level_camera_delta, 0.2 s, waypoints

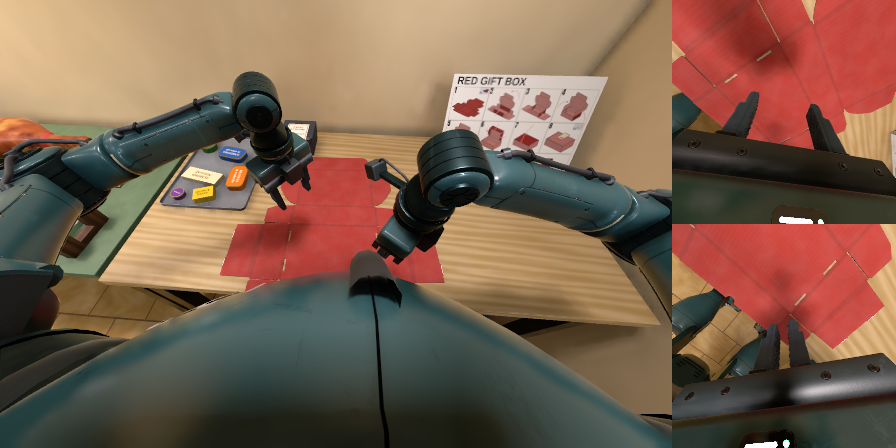R 95 361 204, -12 99 12, 60 -3 80, 12. L -93 365 341, 9 99 9, 71 -13 69, 60. Base. Head 7 55. Camera 534, 0 81 58, 100 0 0

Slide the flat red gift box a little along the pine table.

R482519475492483496488 L503519490489487494500 B500500500
